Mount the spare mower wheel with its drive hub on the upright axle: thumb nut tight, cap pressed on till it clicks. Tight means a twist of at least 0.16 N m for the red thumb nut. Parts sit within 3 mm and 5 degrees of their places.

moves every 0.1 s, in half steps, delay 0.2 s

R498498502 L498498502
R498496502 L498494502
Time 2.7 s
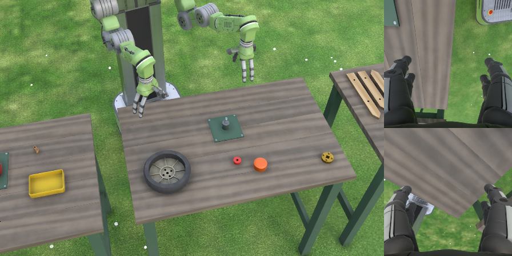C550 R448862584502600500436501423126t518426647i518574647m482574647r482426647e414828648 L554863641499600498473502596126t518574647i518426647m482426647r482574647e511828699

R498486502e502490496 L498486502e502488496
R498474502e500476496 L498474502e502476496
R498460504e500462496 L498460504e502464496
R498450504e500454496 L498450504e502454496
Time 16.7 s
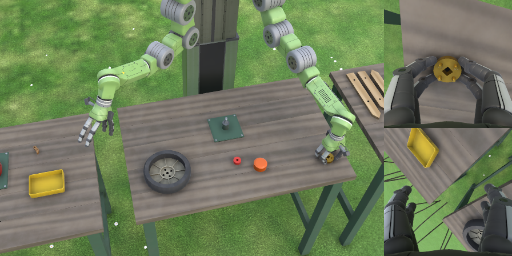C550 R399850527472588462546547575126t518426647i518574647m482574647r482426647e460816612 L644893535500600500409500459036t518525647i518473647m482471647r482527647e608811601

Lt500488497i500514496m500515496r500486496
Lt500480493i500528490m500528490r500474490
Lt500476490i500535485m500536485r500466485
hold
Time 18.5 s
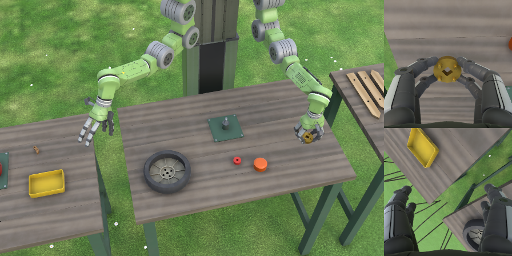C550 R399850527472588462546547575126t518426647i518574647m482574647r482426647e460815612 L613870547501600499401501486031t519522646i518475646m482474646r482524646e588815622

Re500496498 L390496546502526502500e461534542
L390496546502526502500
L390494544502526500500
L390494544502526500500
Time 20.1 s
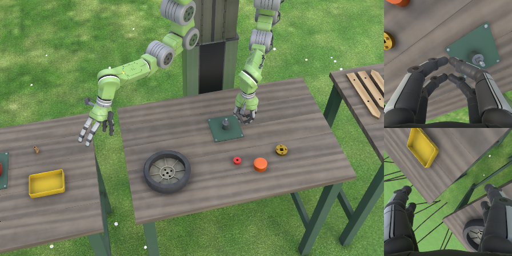C550 R399850527472588462546547575126t518426647i518574647m482574647r482426647e460815612 L553868569501600500406501534000t519507647i518493647m482493648r482507648e571822642

Lt500496498i500507497m500507497r500493497
Re502488500 L504498500498500500500t500497499i500505498m500506498r500494498
L515498496492496501500t500506500i500496500m500496499r500504499
L530498487481492504500t500521501i500480501m500480500r500520500
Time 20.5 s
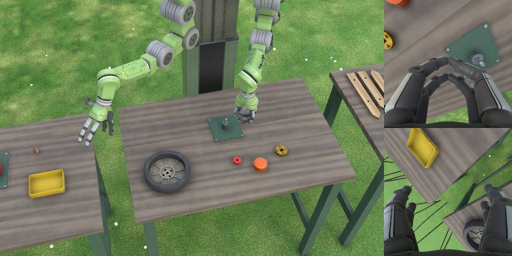C550 R399850527472588462546547575126t518426647i518574647m482574647r482426647e460814612 L553868569501600500406501534000t519506647i518494647m482494647r482506647e571821642

L545500481473488505500t500524500i500472500m500469499r500531499
L553496476467484506500t500524500i500473500m500473500r500527500
L557498474463482506500t500514499
L558500473463482504500
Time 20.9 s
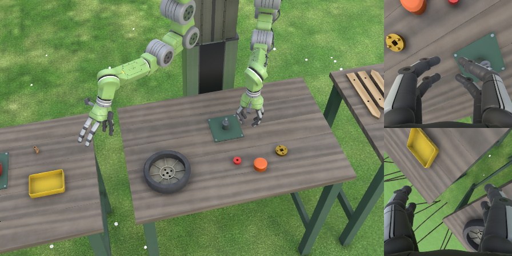C550 R399850527472588462546547575126t518426647i518574647m482574647r482426647e460813612 L561868564498599483403503526045t519531647i518470647m482468647r482532647e573826648

L556504472463484504500i500498500r500502500
L558510471467484504500
L567522464490480503500
L576534456516478504500
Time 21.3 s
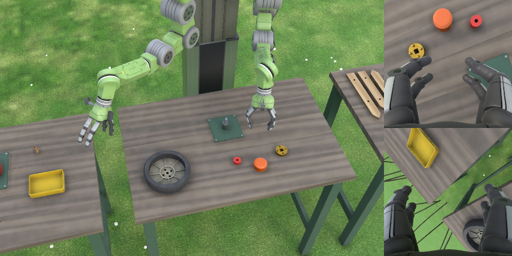C550 R399850527472588462546547575126t518426647i518574647m482574647r482426647e460813612 L572868558499591460401505513059t519538647i518462647m482462647r482538647e575834657

L578544451530476503500
L576550451532478502500
L565544459526480501500
L554532470520484500500
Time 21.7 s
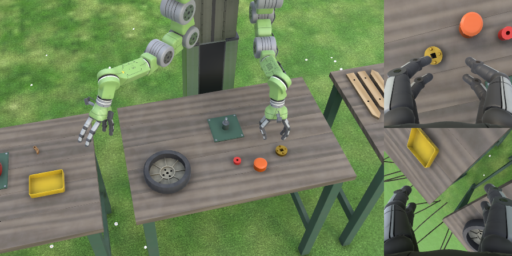C550 R399851527472588462546547575126t518426647i518574647m482574647r482426647e460813612 L587877548502597474400501498059t519538647i518462647m482462647r482538647e578832640

L530516487512490501500
hold
L502500504
hold
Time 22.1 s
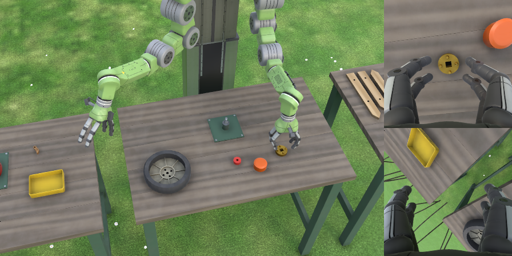C550 R399850527472588462546547575126t518426647i518574647m482574647r482426647e460813612 L595882544502599485400501490059t519538647i518462647m482462647r482538647e581829630

hold
L500504500506502501500
L500510500514502502500
L500514500520500502500
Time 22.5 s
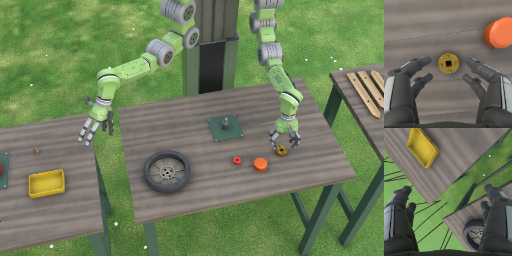C550 R399850527472588462546547575126t518426647i518574647m482574647r482426647e460813612 L595882545502599486400501491059t519538647i518462647m482462647r482538647e581829629

L500518500522500503500
L500524502516500502500
L500532504
L502538504
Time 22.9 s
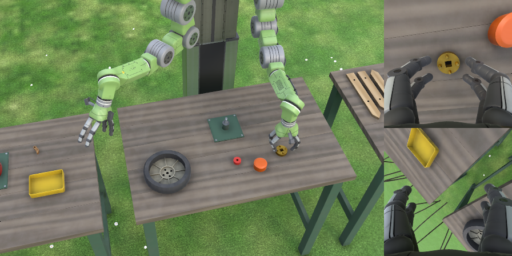C550 R399850527472588462546547575126t518426647i518574647m482574647r482426647e460813612 L594886544500600499400500491059t519538647i518462647m482462647r482538647e582826621

L502536502
L502522502
L502508502
hold
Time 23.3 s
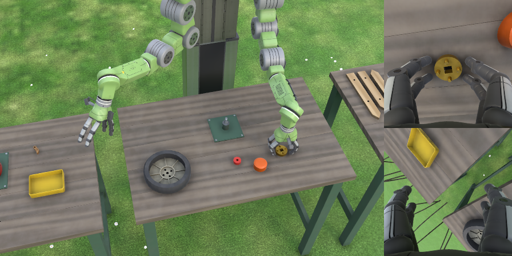C550 R399850528472588462546547575126t518426647i518574647m482574647r482426647e460813612 L594893545500600500400500491059t519538647i518463647m482462647r482538647e582828621

Lt500497500i500503500m500503500r500497500
Lt500495500i500505500m500505500r500495500
Lt500495500
Lt500495500i500505500m500505500r500495500
Lt500495500i500505500m500505500r500495500
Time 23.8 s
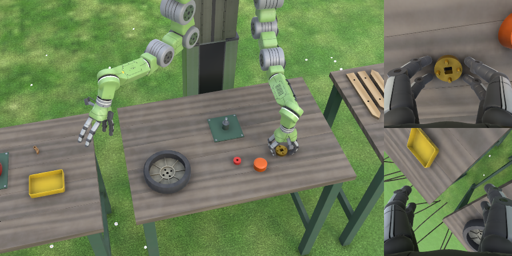C550 R399850527472588462546547575126t518426647i518574647m482574647r482426647e460813612 L594893545500600500400500491054t519535647i518464647m482465647r482537646e582828621

Lt500495500i500506500m500505500r500495500
Lt500495500m500505500r500495500
Lt500495500i500506500m500505500r500495500
Lt500495500i500506500m500505500r500495500
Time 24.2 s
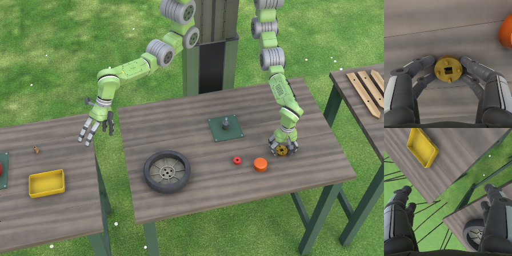C550 R399850527472588462546547575126t518426647i518574647m482574647r482426647e460813612 L595893544501600500400501491044t519529647i518469647m482469647r482533646e582828621

Lt500495500i500506500m500506500r500495500
Lt499500500i500501500m500501500r500495500
Lr500495500
Lt500500499r500495500
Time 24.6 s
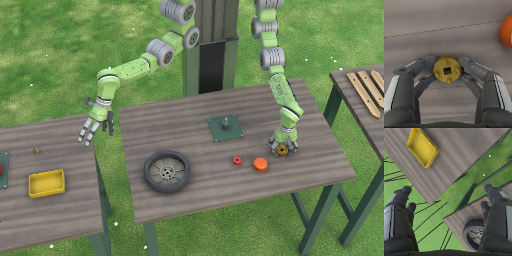C550 R399850527472588462546547575126t518426647i518574647m482574647r482426647e460813612 L595893544501600500400501491036t519525647i518472647m482472647r482529647e582828621

Lt500494498i500508498m500507498r500494499
Lt500485495i500522493m500521493r500482494
Lt500477492i500533487m500533487r500470488
Lt500475490i500534485m500535485r500467486
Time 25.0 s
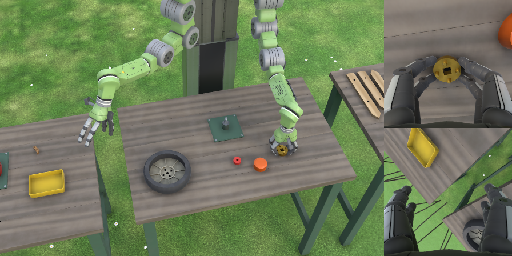C550 R399850527472588462546547575126t518426647i518574647m482574647r482426647e460813612 L594893544501600500400501491035t518524646i518473647m482472646r482526646e582828621

Lm500534486
hold
hold
L487478511
L469454521500502502500
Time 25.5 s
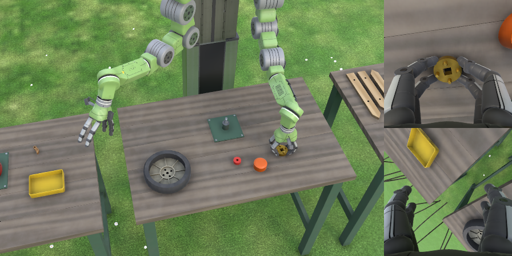C550 R399850527472588462546547575126t518426647i518574647m482574647r482426647e460813612 L594893544500600500400500491031t519523646i518475646m482474646r482524646e582829621

L455424527
L444412534500502500500
L431412540
L422426545502502500500
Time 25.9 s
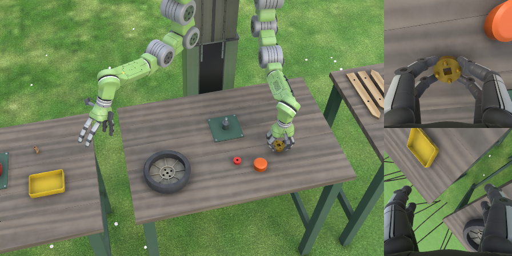C550 R399850527472588462546547575126t518426647i518574647m482574647r482426647e460813612 L588883548500600499400500492031t519523646i518475646m482474646r482524646e579825626

L412448550502504500500
L403468553502504500500e473498539
Re500500498 L400484559502504500500e475510537
Re500498500 L398490561502504502500e478514536
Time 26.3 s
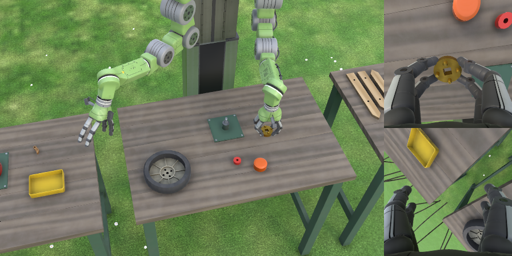C550 R399850527472588462546547575126t518426647i518574647m482574647r482426647e460813612 L571870557501600499400501494031t519523646i518475646m482474646r482524646e574823634

Re500496500 L396492560502506502500e478518530
L398494559
L403494555502504502500
L416498549500504502500
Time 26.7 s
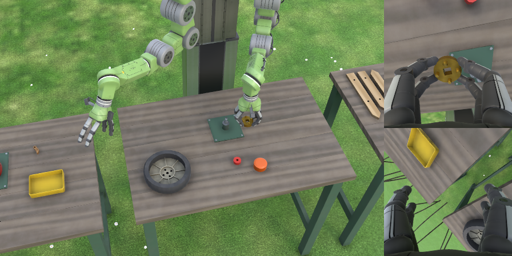C550 R399850527472588462546547575126t518426647i518574647m482574647r482426647e460813612 L550868568500600499400500497031t519523646i518475646m482474646r482524646e569826641

L439510535
L465522522
L487518511
L497508506
